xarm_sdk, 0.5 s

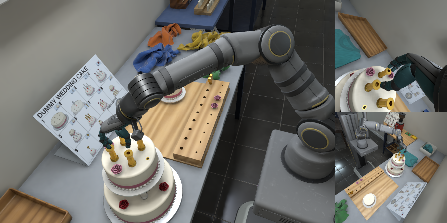R 551 240 347, 1 2 -100, 97 26 1, 41, tips 12 13 105, 20 66 106, 5 66 106. Base. Camera 183 552 902, 37 -60 -71, -90 -42 -11
arm.set_servo_cartesian([551.3, 239.7, 346.8, 179.3, -0.9, 104.9])
arm.set_gripper_position(431)
arm.move_thumb(12.5, 12.5, 104.8)
arm.move_index(20.4, 65.8, 105.6)
arm.move_middle(4.8, 66.1, 105.5)
base.move(0.0, 0.0, 0.0)

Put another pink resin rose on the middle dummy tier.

arm.set_servo_cartesian([520.8, 105.8, 321.3, 179.4, -0.9, 92.3])
arm.set_gripper_position(438)
arm.move_thumb(12.7, 11.4, 104.8)
arm.move_index(20.4, 66.1, 105.6)
arm.move_middle(5.8, 66.2, 105.5)
base.move(-0.1, -0.1, 0.0)
